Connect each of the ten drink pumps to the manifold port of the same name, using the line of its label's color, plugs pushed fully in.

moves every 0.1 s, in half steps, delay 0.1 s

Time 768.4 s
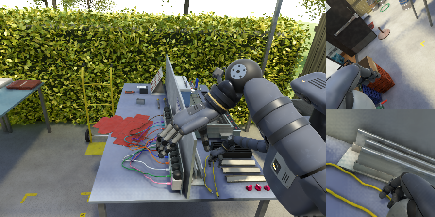C527 R602758540499596473400501509025t515520624i515577625m506544574r490540566l479539559e668681495 L518583357500600500600500507096t515512623i521394624m504394625r487393622l472396602e582574300

R497502461489496502500t500502499i500495499
R497502461487496502500t501514496i502484496m500500498r500501498l500500498
R495502461488496500500t500501500i500498500m500500501r500501500l501500500
R495502461490496500500t501512497i502488497m500500499r500500499l500500499
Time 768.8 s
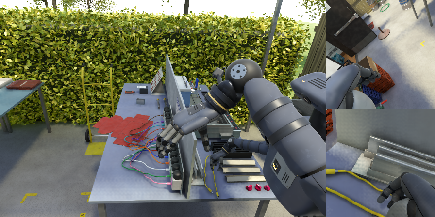C527 R602759532499594467400501506014t515526624i515567625m506543574r490540566l479539559e669682492 L518583357500600500600500507096t515512623i521394624m504394625r487393622l472396602e582574300

R497502461490496500500t499496502i498505502m500500501r500500501l500500501
R497502461490496500500t500505499i500495499m500500499r500500499l500501500
R497502461490496500500t499494502i498507502m500500501r500500501l500500501
R497504461490496500500i499504501
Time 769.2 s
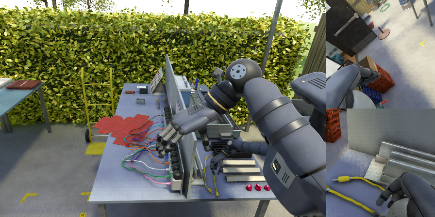C527 R601759522501591458400502502004t515533623i516561624m506543574r490540565l479539559e670683490 L518583357500600500600500507096t515512623i521394624m504394625r487393622l472396602e582574300

R497504461489496502500
R497502461487496502500
R497502461488496500500
R497502461490496500500
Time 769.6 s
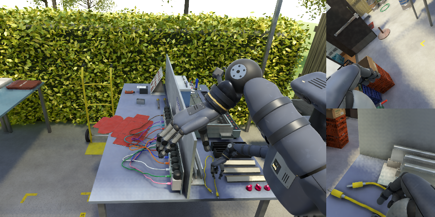C527 R600760513501587451400501499010t515529624i515564625m506544574r490540566l478539560e670684487 L518583357500600500600500507096t515512623i521394624m504394625r487393622l472396602e582574300

R497502459490496500500
R497502461490496500500
R497502461490496500500
R497504461490496500500
